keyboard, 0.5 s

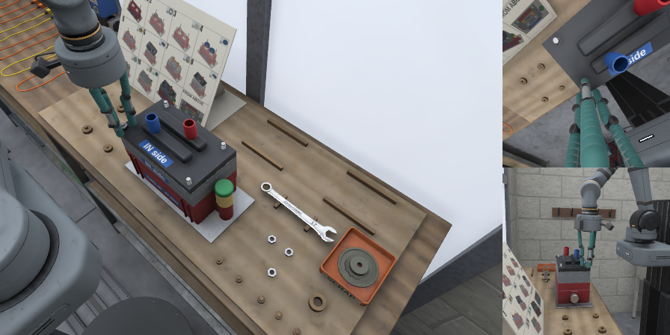R -265 520 489, 1 100 1, 83 0 -55, 27. Base. Camera 1560, 2 81 59, 100 -2 0

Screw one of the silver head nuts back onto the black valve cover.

> f2 e15 x27
